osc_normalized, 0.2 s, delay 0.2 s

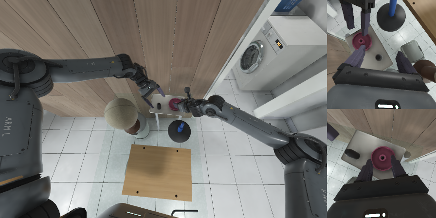R 582 -17 88, 50 41 -76, 63 -78 0, 52. L 541 116 139, -21 -56 -81, -82 54 -17, 88. Base. Head 12 64. Camera 220 12 714, 43 9 -90, 20 -98 0

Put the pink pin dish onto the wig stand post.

[0.033, 0.027, -0.070, 0.000, 0.000, 0.000, -0.10, 0.000, 0.000, 0.000, 0.000, 0.000, 0.000, -0.87, 0.000, 0.000, 0.000, 0.000, 0.000]
